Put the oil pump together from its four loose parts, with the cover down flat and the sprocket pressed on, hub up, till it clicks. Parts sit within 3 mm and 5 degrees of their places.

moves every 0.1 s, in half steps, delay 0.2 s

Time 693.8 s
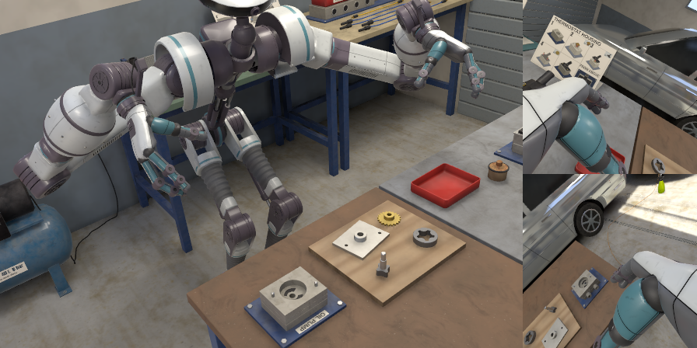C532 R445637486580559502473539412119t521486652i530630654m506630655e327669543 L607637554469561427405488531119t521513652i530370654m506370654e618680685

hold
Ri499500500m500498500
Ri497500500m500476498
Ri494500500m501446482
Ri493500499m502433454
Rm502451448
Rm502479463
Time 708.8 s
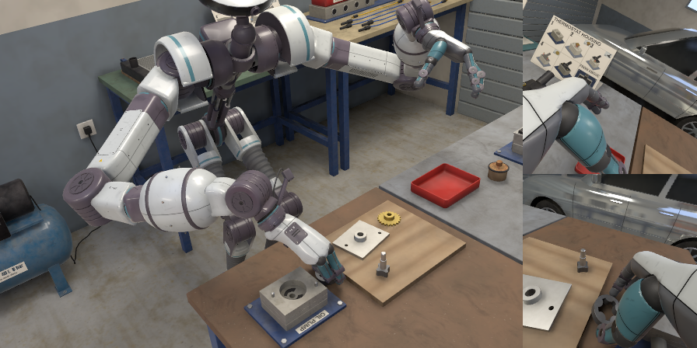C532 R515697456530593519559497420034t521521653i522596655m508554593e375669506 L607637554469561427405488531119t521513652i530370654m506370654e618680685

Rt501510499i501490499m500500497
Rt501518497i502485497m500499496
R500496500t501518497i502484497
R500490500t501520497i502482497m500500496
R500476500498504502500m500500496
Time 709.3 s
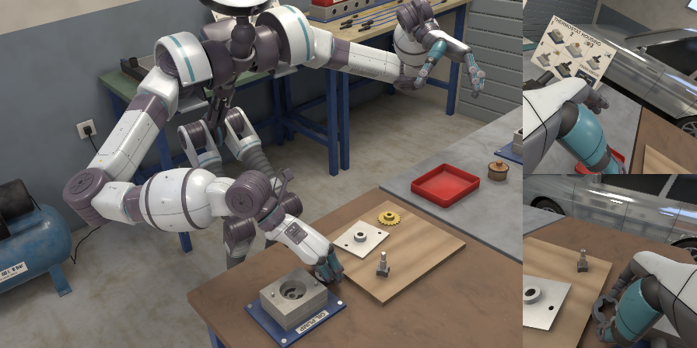C532 R515697456530593519559497420031t521522653i522592655m509554590e375669506 L607637554469561427405488531119t521513652i530370654m506370654e618680685

R500462500498510506500m500500496
R496448496497514512500m500500496
R492440490495518516500
R485442483493522518500m500500496
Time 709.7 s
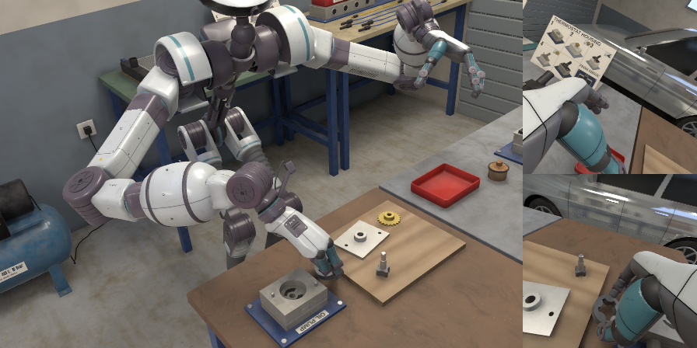C532 R514692455529594517556498417030t521523653i522593655m509553585e376667505 L607637554469561427405488531119t521513652i530370654m506370654e618680685

R479446475493526518500
R470456467491528520500m500501497
R466466464491528522500
R464478460493528522500
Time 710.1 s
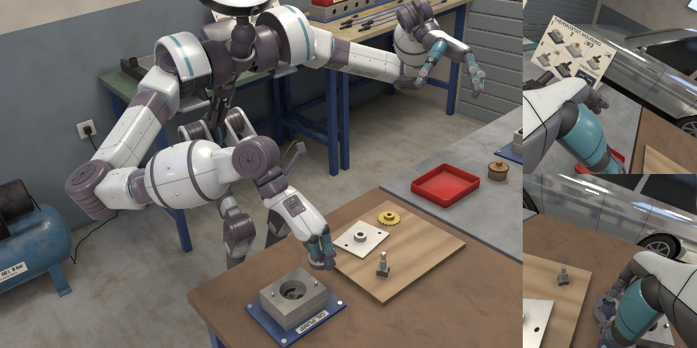C532 R510681451519598509541500409030t521523653i522593655m509554581e381661501 L607637554469561427405488531119t521513652i530370654m506370654e618680685

R462486454493528522500t502518497m500501499
R460496454493524520500
R462504458493520518500
R468512466495516514500
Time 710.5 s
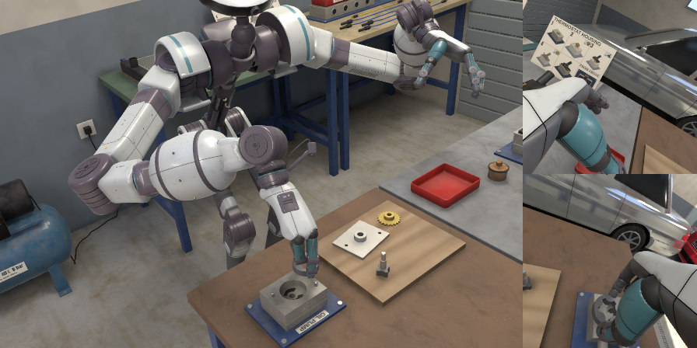C532 R502677442505600502522500402031t521523653i522593655m509555579e385655498 L607637554469561427405488530119t521513652i530370654m506370654e618680685

R479518477496512508500
R489520489496506506500
R496518496
R500512500
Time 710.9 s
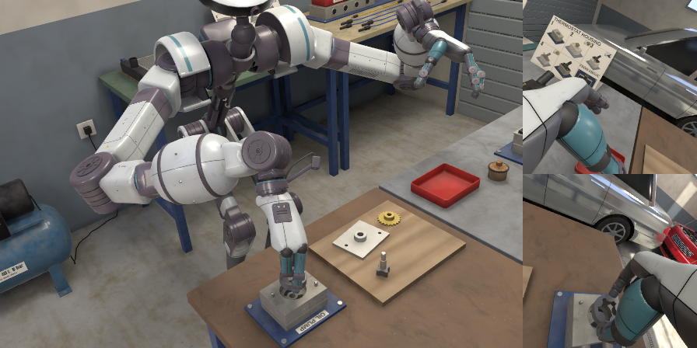C532 R496680435498600499511499401031t522523653i522593655m509555579e387654498 L607637554469561427405488531119t521513652i530370654m506370654e618680685

R500510500
R500506500
hold
hold
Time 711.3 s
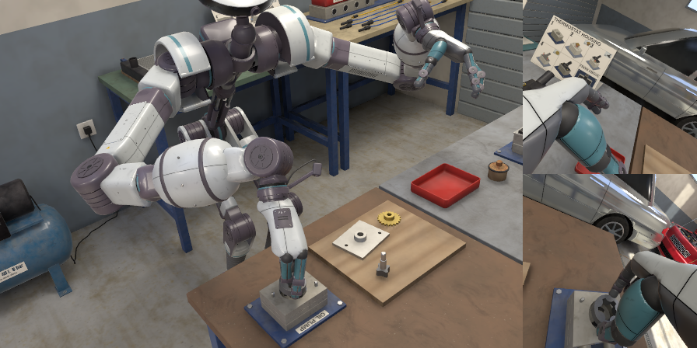C532 R496683435496600498511498401031t522523653i522593655m509555579e387655498 L607637554469561427405488531119t521513652i530370654m506370654e618680685

hold
R498502502502500496500
R496506502502500494500
R496508502502500496500
R500508502
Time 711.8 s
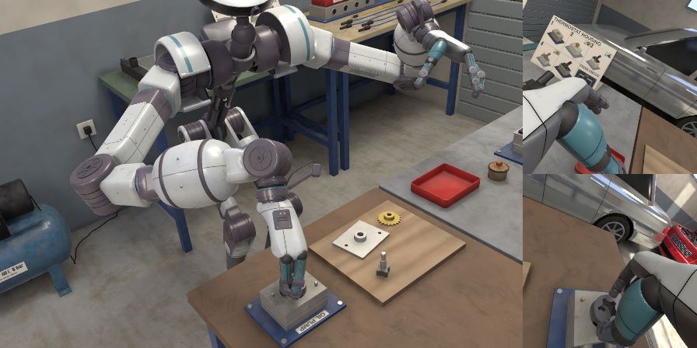C532 R496683435498600498511499401031t522523653i522593655m509555579e386655498 L607637554469561427405488531119t521513652i530370654m506370654e618680685

R502508502502500498500
R502506500502500496500
R500502500500500494500
R500500500500500492500
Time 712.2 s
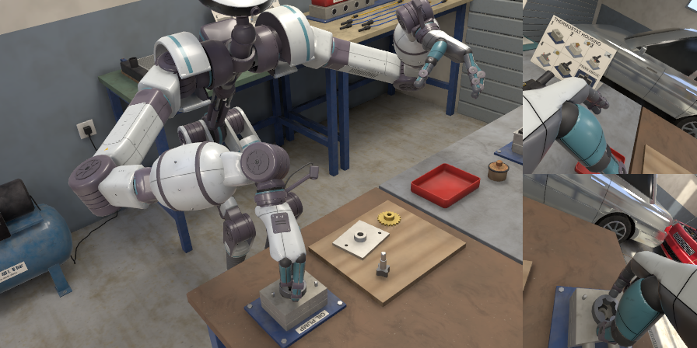C532 R496685436500600499511499401031t522523653i522593655m509555579e385656499 L607637554469561427405488531119t521513652i530370654m506370654e618680685

hold
hold
hold
R500500500t500517497i502484497
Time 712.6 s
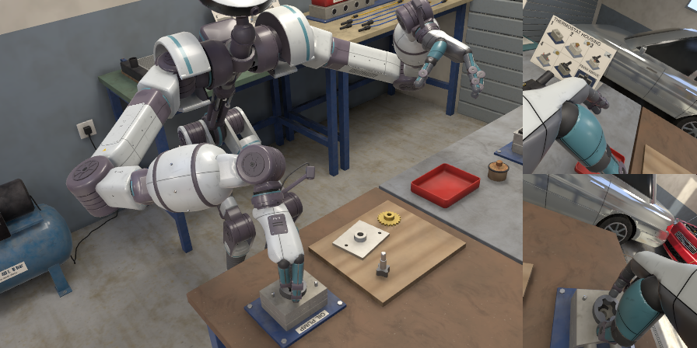C532 R496686435504600499511499401031t521523653i522593655m509555579e383657499 L607637554469561427405488531119t521513652i530370654m506370654e618680685

Rt500506501i501497501m500500502
Rt500490502i500512502m500499506
Rt500476501i499531499m500498509
R500502500t500467498i500534497m500499510
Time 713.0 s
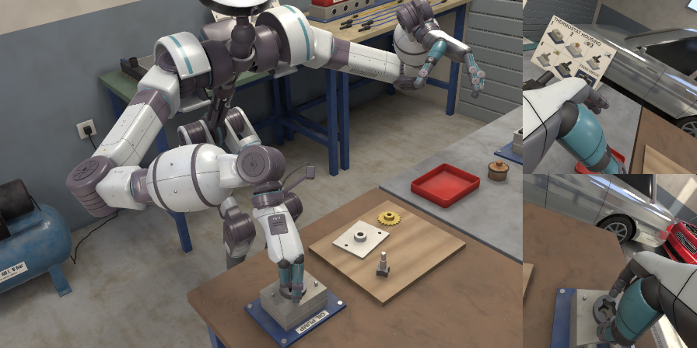C532 R496685435504600499511499401032t521522654i522594656m509555580e383657499 L607637554469561427405488531119t521513652i530370654m506370654e618680685

Rt501474497m500501508
Rt501486498m500501505
Rt500493498
Rt500497499
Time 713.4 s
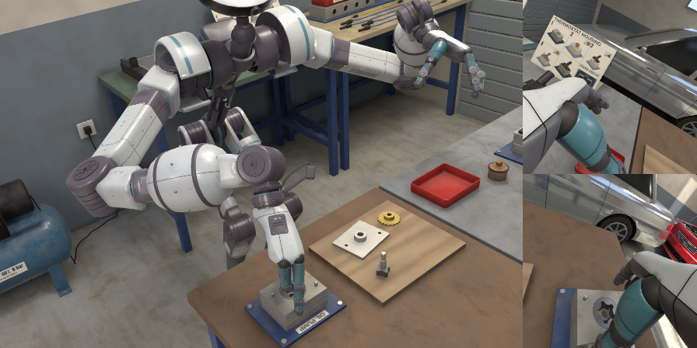C532 R496686435504600499511499401080t521491653i522628653m509554591e383657499 L607637554469561427405488531119t521513652i530370654m506370654e618680685

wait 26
R500490500t500504502i500493502
R504478504t500508502i500489502
R523468513500504494500t500510501i500487501
R547466522499508490500t500510500i500489500
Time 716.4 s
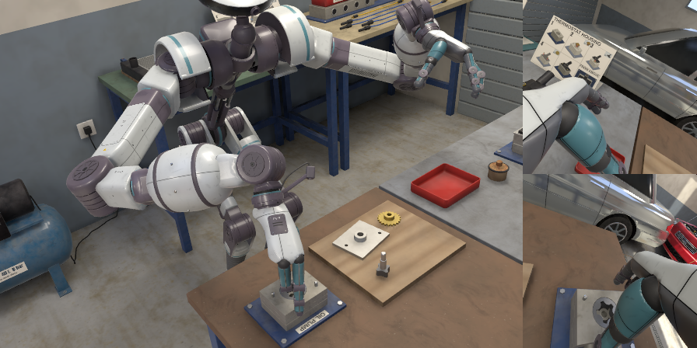C532 R496685435504600499511499401084t521487652i522628653m509555593e383657499 L607637554469561427405488531119t521513652i530370654m506370654e618680685

R572472532497512484500t500510500i500490500
R590482542497514478500t500510500i500490500
R598492547497516476500t500511500i500489495
R598496547497518474500t500510498i501489489
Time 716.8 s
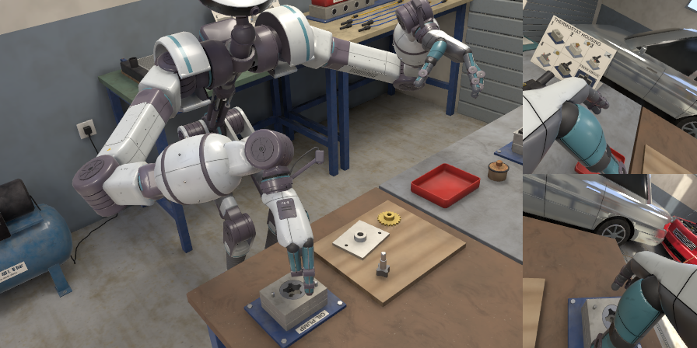C532 R505678440511599498506497400063t521500653i522612655m509555593e389657497 L607637554469561427405489531119t521513652i530370654m506370654e618680685

R596502545497516474500t500510493i500495492
R592508541497514478500t502510486i501497492
R578516534499512482500t502508489i500499498
R561522525499508488500t500504501i501494496m500500499
